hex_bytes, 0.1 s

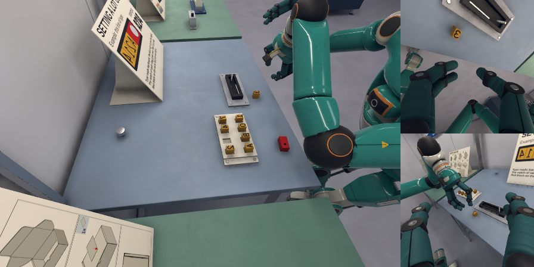R 298 264 729, -55 23 -80, -77 23 60, 126, tips 0 -75 146, 12 74 147, -12 74 147. L 248 374 599, 2 89 46, -50 -39 77, 32, tips 0 25 145, 12 -24 146, -12 -25 147. Base. Camera 495, 0 77 64, 100 0 0

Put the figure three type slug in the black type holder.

8008008008008008000008008008008008008008008008008117FE80C7E38288DDC05800800800800800800800800800800800800
